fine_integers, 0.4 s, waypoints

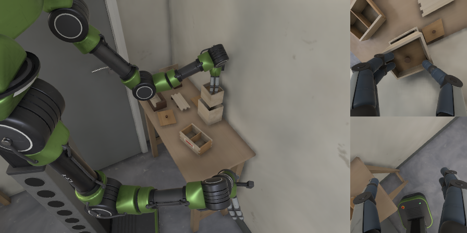R 591 -216 173, 42 0 -91, -23 -97 -11, 126, tips 0 -75 146, 12 74 147, -12 74 147. L 620 346 226, 0 0 -100, 19 98 0, 57, tips 0 38 145, 12 -38 146, -12 -36 146. Base. Camera 360 -572 1005, 4 68 -73, 99 -10 -4
59056,-21624,17321,-29901,3859,-6586,12610,0,-7486,14558,1152,7364,14674,-1152,7364,14674,61987,34554,22635,-3034,-31240,17,5741,0,3772,14535,1152,-3789,14612,-1152,-3569,14648,0,0,0

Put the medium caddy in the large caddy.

59045,-21643,17323,-29908,3859,-6598,12610,0,-7483,14560,1152,7360,14675,-1151,7360,14675,61901,34929,22715,-3031,-31239,-28,11504,0,6925,14234,1152,-5837,14623,-1151,-6817,14346,2,-12,-2
